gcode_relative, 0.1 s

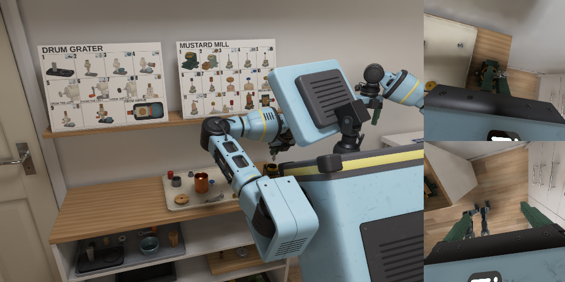R 437 -334 275, 0 0 -100, 0 -100 0, 110. L 525 16 150, 56 0 -83, 0 -100 0, 8. Base. Camera -441 551 674, 89 -23 -40, -26 -97 -1

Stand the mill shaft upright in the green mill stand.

T2 G91 G1 X0.2 Y0.5 Z-3.5 A0.0 B0.0 C0.0 S0.3
